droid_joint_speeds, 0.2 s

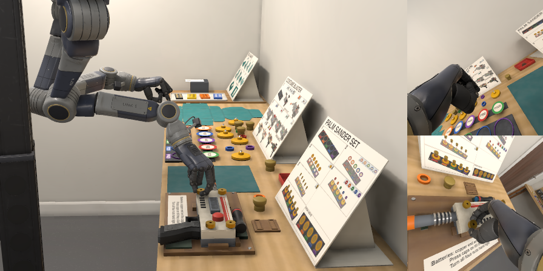R joints 77 -35 -62 96 -61 -56 54, 382 -204 61, -1 0 -100, 55 -83 -1, 15, tips 15 32 124, 24 64 125, 6 61 124, -10 42 56, -22 42 51. L joints 26 -20 16 112 78 -58 -79, 409 275 220, 63 -16 -76, -74 20 -65, 0, tips 21 -44 80, 17 -48 125, 6 -44 74, -10 -40 66, -22 -39 59. Torso joints 797. Base. Camera -35 -1525 614, 30 92 -27, 95 -30 1

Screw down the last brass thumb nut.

[1.31, -0.43, -0.85, -0.77, -1.19, -1.01, 2.06, 1.00, -0.022, -0.065, 0.024, 0.003, 0.032, 0.009, 0.000, 0.020, 0.007, 0.000, 0.000, 0.000, 0.000, 0.000, 0.000, 0.00, 0.00, 0.00, 0.00, 0.00, 0.01, 0.00, 1.00, 0.000, 0.000, 0.000, 0.000, 0.000, 0.000, 0.000, 0.000, 0.000, 0.000, 0.000, 0.000, 0.000, 0.000, 0.000, 0.001, 0.000, 0.000, 0.00]
